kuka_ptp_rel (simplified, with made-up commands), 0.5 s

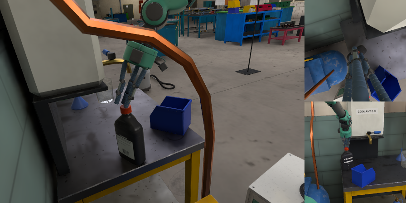R joints -62 20 56 46 15 32 -58, 448 861 999, 9 45 -89, 94 27 23, 24. Torso joints 164. Camera -114 1099 1277, 76 -48 -43, -56 -83 -6

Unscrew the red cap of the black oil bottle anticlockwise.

PTP_REL {A1 3.55, A2 6.36, A3 -2.30, A4 -8.15, A5 11.92, A6 16.45, A7 -39.46}
GRIP(24.0)
